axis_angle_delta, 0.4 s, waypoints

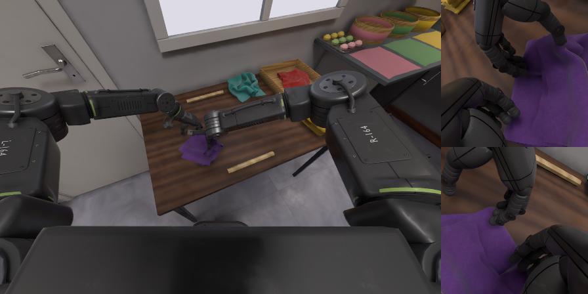R 476 50 802, -20 12 -97, 98 2 -20, 50, tips 12 8 104, 18 71 106, 4 71 106, -10 71 103, -23 72 92. L 526 135 805, -6 17 -98, -28 94 18, 50, tips 13 -8 104, 18 -70 106, 3 -71 105, -10 -71 102, -23 -73 92. Base. Head 0 58. Camera 123 1 1335, 53 0 -85, 0 -100 0

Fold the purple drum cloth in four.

right position: 0.4 0.8 -0.4; rotation: 0.64 0.76 0.02 1.4; gripper: 5.0; thumb: 0.0 0.0 0.0; index: 0.0 -0.1 0.0; middle: 0.0 0.0 0.0; ring: 0.0 0.0 0.0; little: 0.0 -0.1 0.0
left position: 0.4 0.2 0.0; rotation: 0.00 -0.17 -0.99 3.2; gripper: 5.0; thumb: 0.0 0.0 0.0; index: 0.0 0.0 0.0; middle: 0.0 0.0 -0.1
base: 0.0 0.0 0.0
head: 0.1 -0.1
